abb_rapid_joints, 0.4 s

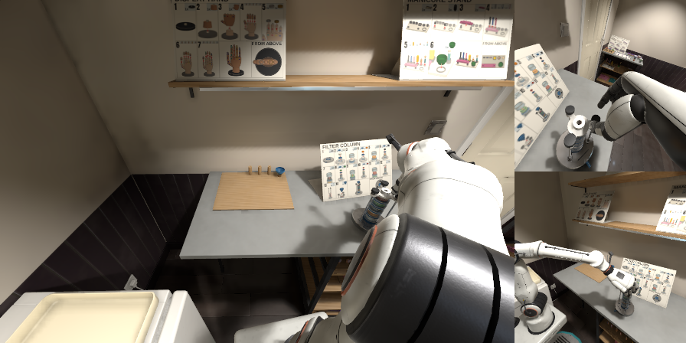R joints 51 -9 114 -38 37 59, 409 -474 1136, 37 -15 -92, -8 -99 13, 22, tips 21 37 177, 21 98 178, 9 63 93, -14 58 84, -31 57 76. Torso joints 469. Base. Camera 27 141 1553, 81 -14 -57, -17 -99 0
MoveAbsJ [51.2,-9.1,113.5,-38.2,36.5,59.0], vmax, fine, tool0;
g_MoveTo 22.0;
Set_thumb [20.9,37.1,176.9];
Set_index [21.2,97.9,178.4];
Set_middle [9.0,62.8,93.2];
Set_ring [-14.0,57.7,83.9];
Set_little [-31.3,57.2,76.0];
Set_torso [468.6];
Set_base [0.0,0.0,0.0];

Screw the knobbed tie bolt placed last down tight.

MoveAbsJ [46.5,0.2,98.3,-47.8,62.3,45.9], vmax, fine, tool0;
g_MoveTo 22.4;
Set_thumb [20.9,36.2,176.8];
Set_index [21.3,97.4,178.4];
Set_middle [9.1,62.0,101.8];
Set_ring [-14.2,57.3,91.6];
Set_little [-30.1,55.9,83.5];
Set_base [0.0,0.1,0.0];
